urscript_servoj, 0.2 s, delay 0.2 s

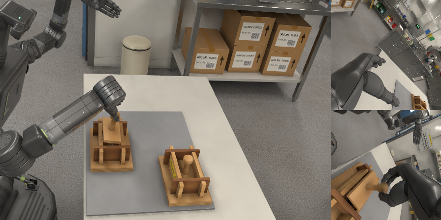R joints 125 45 -79 77 137 -87 -79, 538 -168 1051, 32 24 -92, -45 89 8, 23, tips 15 27 124, 24 65 125, 6 64 125, -10 43 56, -22 42 51. L joints 43 75 43 113 93 -91 105, 410 414 1175, 61 -77 -19, -72 -63 28, 96, tips 15 12 123, 21 -106 124, 4 -106 125, -13 -107 122, -28 -104 102. Torso joints 133. Base. Camera 653 -1154 1808, 4 81 -58, 99 5 14
servoj([2.1762, 0.7933, -1.3819, 1.3524, 2.3835, -1.5222, -1.3845]) # right
rq_move(195) # right
set_thumb([0.015, 0.027, 0.124]) # right
set_index([0.024, 0.065, 0.125]) # right
set_middle([0.006, 0.064, 0.125]) # right
set_ring([-0.010, 0.043, 0.056]) # right
set_little([-0.022, 0.042, 0.051]) # right
servoj([0.7470, 1.3088, 0.7424, 1.9754, 1.6185, -1.5811, 1.8371]) # left
rq_move(0) # left
set_thumb([0.015, 0.012, 0.123]) # left
set_index([0.021, -0.106, 0.124]) # left
set_middle([0.004, -0.106, 0.125]) # left
set_ring([-0.013, -0.107, 0.122]) # left
set_little([-0.028, -0.104, 0.102]) # left
set_torso([0.133])
set_base([0.000, 0.000, 0.0000])

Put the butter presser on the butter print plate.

servoj([2.1878, 0.8021, -1.4132, 1.3589, 2.3992, -1.5124, -1.3947]) # right
rq_move(234) # right
set_thumb([0.017, 0.049, 0.117]) # right
set_index([0.022, 0.052, 0.121]) # right
set_middle([0.006, 0.054, 0.121]) # right
set_ring([-0.011, 0.043, 0.056]) # right
set_little([-0.021, 0.041, 0.051]) # right
